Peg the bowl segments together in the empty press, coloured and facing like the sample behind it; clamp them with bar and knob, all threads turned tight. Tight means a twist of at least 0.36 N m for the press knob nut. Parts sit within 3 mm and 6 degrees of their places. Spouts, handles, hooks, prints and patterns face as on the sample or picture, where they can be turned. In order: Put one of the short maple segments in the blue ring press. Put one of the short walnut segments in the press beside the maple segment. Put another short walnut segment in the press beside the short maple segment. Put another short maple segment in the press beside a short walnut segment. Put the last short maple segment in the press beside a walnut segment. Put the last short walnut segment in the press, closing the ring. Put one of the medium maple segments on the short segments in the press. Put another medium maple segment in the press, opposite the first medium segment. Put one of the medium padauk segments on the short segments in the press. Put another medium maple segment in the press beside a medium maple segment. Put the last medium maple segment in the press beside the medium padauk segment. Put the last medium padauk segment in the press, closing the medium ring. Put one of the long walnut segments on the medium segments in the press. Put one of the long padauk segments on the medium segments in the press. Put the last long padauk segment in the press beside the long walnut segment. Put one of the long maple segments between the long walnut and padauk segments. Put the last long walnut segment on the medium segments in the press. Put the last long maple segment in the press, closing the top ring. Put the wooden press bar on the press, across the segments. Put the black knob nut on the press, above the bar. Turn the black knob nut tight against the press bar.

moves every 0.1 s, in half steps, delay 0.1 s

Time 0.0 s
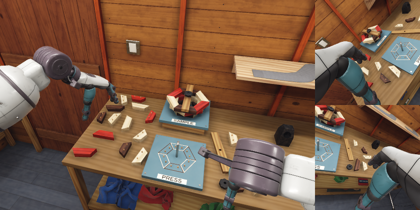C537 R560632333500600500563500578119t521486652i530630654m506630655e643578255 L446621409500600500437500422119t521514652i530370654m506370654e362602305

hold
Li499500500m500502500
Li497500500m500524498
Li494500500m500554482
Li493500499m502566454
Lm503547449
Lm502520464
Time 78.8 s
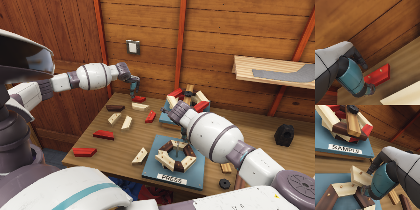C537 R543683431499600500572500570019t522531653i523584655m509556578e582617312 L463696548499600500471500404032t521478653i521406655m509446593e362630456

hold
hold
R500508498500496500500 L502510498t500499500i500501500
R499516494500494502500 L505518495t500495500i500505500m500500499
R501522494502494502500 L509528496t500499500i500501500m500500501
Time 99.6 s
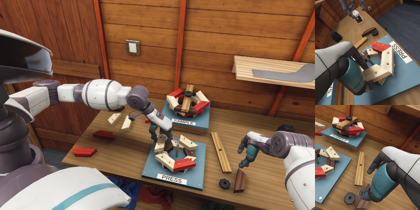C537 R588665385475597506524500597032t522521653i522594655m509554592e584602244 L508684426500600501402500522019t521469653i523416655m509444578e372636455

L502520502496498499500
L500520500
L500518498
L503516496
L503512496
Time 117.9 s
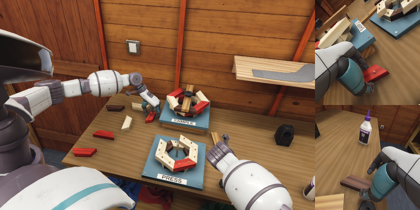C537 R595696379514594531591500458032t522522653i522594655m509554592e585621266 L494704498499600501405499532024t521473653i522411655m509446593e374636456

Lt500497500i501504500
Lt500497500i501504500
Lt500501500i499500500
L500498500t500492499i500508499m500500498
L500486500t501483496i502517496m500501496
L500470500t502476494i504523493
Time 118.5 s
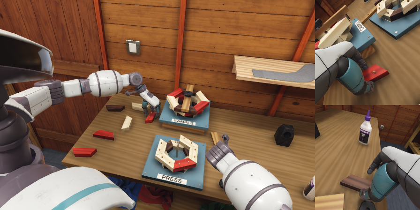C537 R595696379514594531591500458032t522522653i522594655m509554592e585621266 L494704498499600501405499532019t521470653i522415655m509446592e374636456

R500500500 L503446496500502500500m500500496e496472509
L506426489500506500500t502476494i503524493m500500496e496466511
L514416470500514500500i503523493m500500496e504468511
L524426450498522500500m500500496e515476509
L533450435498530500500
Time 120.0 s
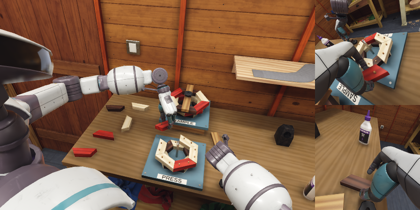C537 R595696379514594531591500458032t522522653i522594655m509554592e585621266 L516682453501600501451499587018t521469653i523416654m509445578e396631457

L530504439498530502500e554504492
L523510455498522500500
L515508472500512500500
L505506487500506500500
hold
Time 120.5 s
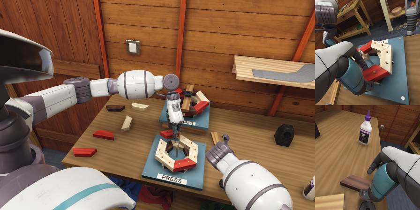C537 R595696379514594531591500458032t522522653i522594655m509554592e585621266 L523684440500600501469499595018t521469653i523416654m509445578e408632456

hold
hold
R501510504t500502500i500498500 L502508498498500502500
R504522509502500502500t500503500i500496500 L502514498497500504500
R506530511t500507499i501493499m500500498 L502520498499500504500
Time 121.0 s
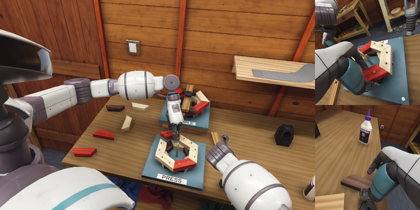C537 R595697380514594531591500458031t522522653i522593655m509554592e585622266 L523685439500600500470500595018t521469653i523416654m509445578e409633455

R508530512t500501500i500499500m500500501 L502520498
R504530509i500502500 L501518494
R502524509e500506512 L502516492
R501512506 L502510492
L501506494
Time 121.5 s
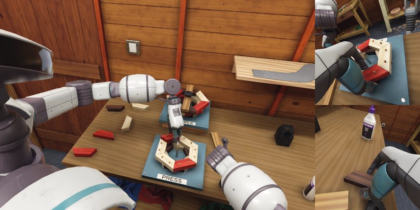C537 R596704383513594531591501458028t522524653i522592655m509554593e585625269 L523690438498600500470500595018t521469653i523416654m509445578e410635454

L500504498
L500506498
L500508500
L500508500
L500510500
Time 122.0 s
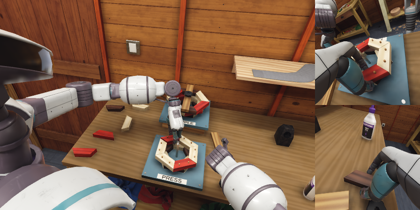C537 R596705382513594531591501458028t522524653i522592655m509554593e585625269 L523691438498600500470500595018t521469653i523416654m509445578e410636454

L500512500
L500514500
L500512500
hold
hold
R500502500t500502500i500498500 Lt503481496i503517496
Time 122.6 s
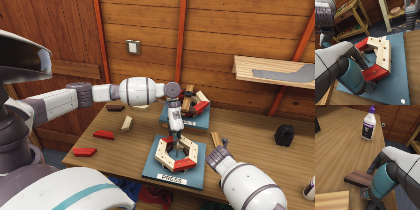C537 R596705382513594531591501458028t522524653i522592655m509554593e585625269 L523693438499600500470500595018t521469653i523416654m509445578e410637453

Rt500505500i501495500 Lt501494499i501506499
L500504502t500501500i500499500
Rt499504500i500495500 L500502502
Rt499504500i500495500 L500500500t500501500
Rt499504500i500495500 L502496500i499500500
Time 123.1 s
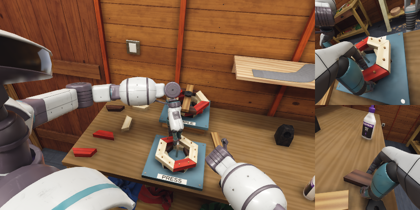C537 R596705382513594531591501458022t522528653i523587655m509554593e585625269 L523693438498600500470500595021t521471653i523414654m509445578e410637453

Rt500501500i500499500 L502482500t500503500i499498500
R502498500t501509498i501491498m500500498 L496468499t500507500i499493500m500501504e495480507
R500486500t502519495i503482495m500499496 L472458497500502500500t500507500i499492500m500501507e473476513
R498466502500498500500t502521494i503480494 L444456493500506500500t500504500i499495500m500499509e448480515
R489436502500492500500t501513497i502487497m500500496 L414470490498508500500m500500508e424490514
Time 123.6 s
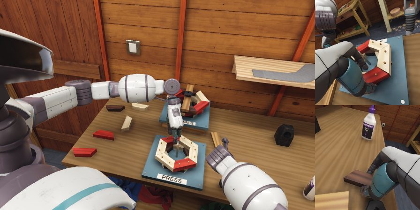C537 R597704382513594531591501458018t522531653i523585655m509554591e585625269 L521687437498600500471499596030t521477653i522408655m509446582e408634455

R477412504500486500500t500509498i501490498m500500496 L396482488498508500500m500500507e408494511
R462414505500476500500m500500496 L388494487500510500500e401496505
R452430505500466500500t501511498i502489498m500500496 L390498487500510500500m500500503e402496502
R448450506500462500500t501513497i502487497m500500496 L392502488498510502500e405494498
R446466508500460500500t501516497i502484496m500500496 L393506486498510502500e405492494
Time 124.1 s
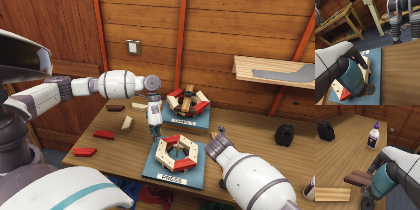C537 R589684384508594534597501475018t521530653i523585655m509554585e586616263 L495682435500600501479499598032t521478653i521406655m509445592e383632458

R445474510500460500500t502518496i502482495m500500496 L394504488498510502500
R446480508500460500500t502521495i503479494m500501497 L392504488498510502500
R444488508500462500500t502519496i503481495 L390504487500510502500
R446492508500462500500t502520495i503480494m500502499 L390504487500510502500
R446494508500460502500t502519495i503481495 L392504488498510502500
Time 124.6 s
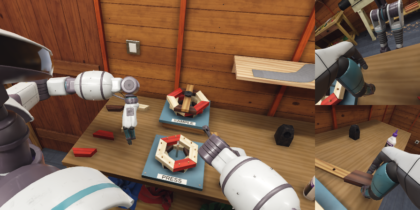C537 R573677386496594534599500511018t521531653i523584655m509555579e586613257 L466683431500600501488499599032t521478653i521406655m509446593e357629455

R445496510502460502500t502520495i503480494m500501499e499488482 L392504488498510502500e405466474
R445498510502460502500t503523494i504477493 L392506488500510500500
R445500510502462502500 L392508488500510500500
R446502508500462502500 L392514488498508502500
R446502508500460500500 L396520488498508502500
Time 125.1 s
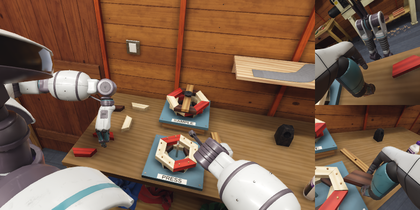C537 R558676389484594530588500547018t521531653i523584654m509556578e585611254 L436685428501600501497499600032t521478653i521406655m509446593e330620447

R445502510502460500500 L409534489500508502500
R443502511502462502500 L424542492500508502500
R445502512500462502500e504490511 L452540495
R445502512500460502500 L478532498
R447502512500460502500 L494520501
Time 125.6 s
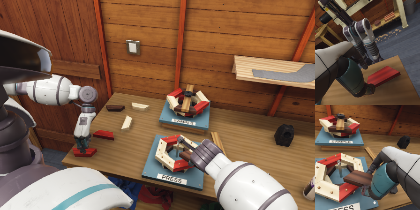C537 R541677391474594522566500575018t522531653i523584654m509556578e586610255 L414693425501600500503500600032t521478653i521406655m509446593e314613437

R447504510500462502500
R447504510502464502500
R449504509502466502500
R462506507500474500500
R477508506500482500500
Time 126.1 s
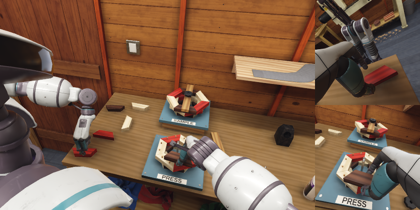C537 R527677394468594512535500593018t522531653i523584654m509556578e587610260 L413696426500600500503500600032t521478653i521406655m509446593e313613437

R489506502t503520495i502480495
Rt503513497i501487497
R500500498500500502500t502509498i500491498 L500500498
Ri501491498
hold
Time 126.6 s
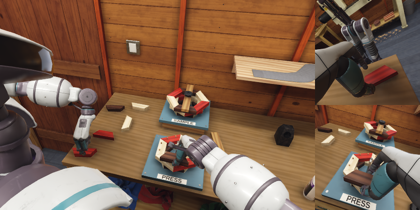C537 R523678394467594510528500596019t523530653i523585655m509556578e587610262 L413696426500600500503500600032t521478653i521406655m509446593e313613437

Lt500498500i500501500
R502504502502498500500 L496508499t501497500i501503500
R502510502502496502500 L492518498t500499500i500501500
R502518502502496502500e500498502 L490526500t500497500i500503500
R500522502502496502500e499500504 L488530500t500500501i499500500
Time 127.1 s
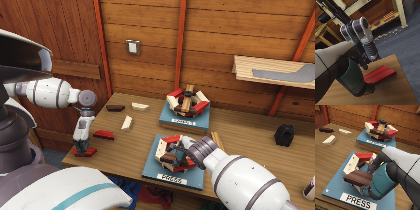C537 R524680394465593510526499597020t523530653i523585655m509556578e587610262 L412699425500600500503500600029t521476653i522408655m509446593e313613437

R500520500e500506502 L488528500t500501500
R500520500 L490522500t500501500i500499500
R500512500 L496510501
R500504500
R500504500
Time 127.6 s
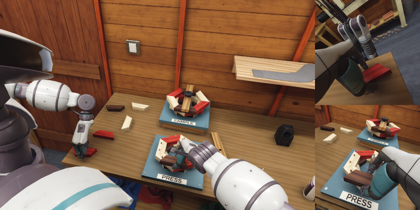C537 R524685395465593510525499597020t523530653i523585655m509556578e587612263 L410704426500600500503500600029t521476653i522408655m509445593e312614436

R500506500
R500508500
R500508500
R500510500
R500512500
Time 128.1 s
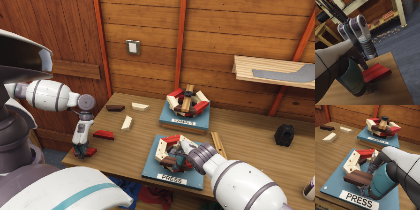C537 R524687395465593510525499597019t523530653i523585655m509556578e587612263 L410704425500600500503500600029t521476653i522408655m509445593e312614436

R500512500
R500512500
Rt500512497i502488497
Rt500515497i502486497
Rt500517496i502483496
Rt500520495i503481495
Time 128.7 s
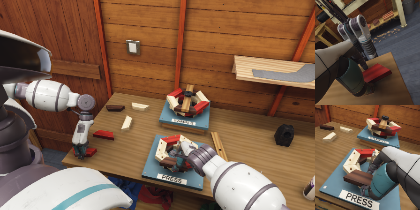C537 R524688395465593511525498597019t523530653i523584654m509556578e587613263 L410704425500600500503500600029t521476653i522408655m509445593e312614436

Rt500522494i503479494
R500510498t501523494i504478493
hold
L502498502
hold
L502500502
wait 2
Rt500512498i501489498 Lt500496500i500504500
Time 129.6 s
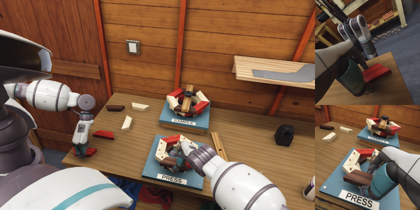C537 R524688395465593511525498597019t523531653i524584654m509556578e587613263 L410704426500600500503500600029t521476653i522408655m509445593e313614436

R500508500t500501500i500499500 L500502500t500495500i500505500
R500506500t500499500i500501500 Lt500495500i500505500
R500504500 Lt500495500i501505500
R500498500t500499500i500501500 Lt500496500i501505500
R500492500 Lt500501500i500501500
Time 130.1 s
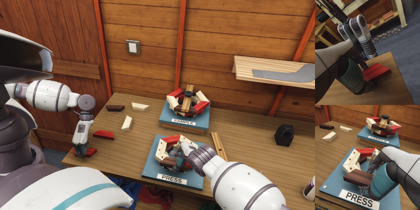C537 R524688395465593510525499597022t523529653i523586654m509556578e587614263 L410704426500600500503500600021t521471653i522414655m509445593e312614436

R498482498t500495500i499504500m500500501 Lt501492498i501509498m500500498
R502470498t499490500i498510500m500499506 L500498500t501482495i502517495m500501496
R523456496t499489500i499512500m500499507 L500486500t502475493i503523493
R548446493498500498500t499493500i499508500m500500507 L506472501m500500496
R573448490497500495500m499500507e501452464 L532460502500494500500i504523494m500500496
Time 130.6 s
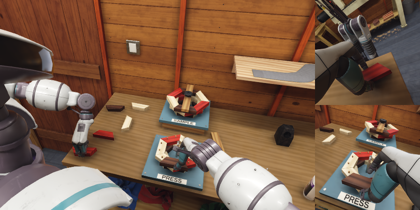C537 R527680394465593510525499597037t522519653i522597654m509555584e587610261 L410702426500600500503500600017t521469653i523416654m509446589e312614436

R592460487m499500507 L562454506500484500500i504523493m500500496
R602470487499500496500m500499505 L586458510500478500500m500500496e547518531
R605476485499500496500 L598468511500476500500e558526536
R604476487497498495500m500500501 L604474512500476500500m500500496e565530535
R604476487497498495500 L606476512500474500500e567530533
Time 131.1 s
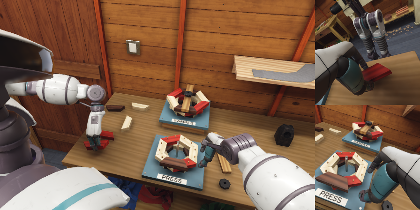C537 R553670390469595508525499597039t522517653i521599654m509554592e586601250 L430692428499600501486499599017t521469653i523416654m509446583e321617442

R603478485499500494500 L604480512500474498500t503476494m500499497
R601484485499500494500 L602484511498474498500
R596482486499500496500 L604480512500474498500
R588486488497500495500 L606480512500474498500m500499499
R565496492 L606482512500474498500
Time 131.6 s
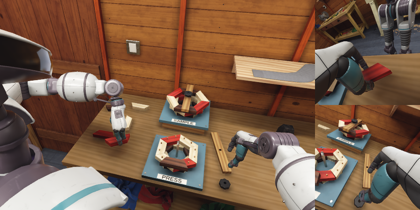C537 R580665386473596507524500597039t522517653i521599654m508554593e584598244 L459686430499600500463500593018t521469653i523416654m509445580e341625450

R540502495 L606482512500474498500e573512524
R517502497 L604482512500474498500e573508522
L603482514502474498500e574508518
R500498500500500498500 L603480514503474496500e577508515
L604484512501474496500e575506510
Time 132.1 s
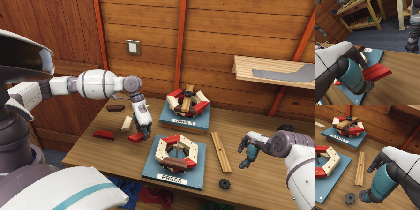C537 R588664385474596506524500597039t522517653i521599654m508554593e584598244 L487680434499600500442499581018t521469653i523416654m509444579e362629456

L600486511500474498500
L590488511502478498500
L566498507502484498500
L542504504500488498500
L518504503
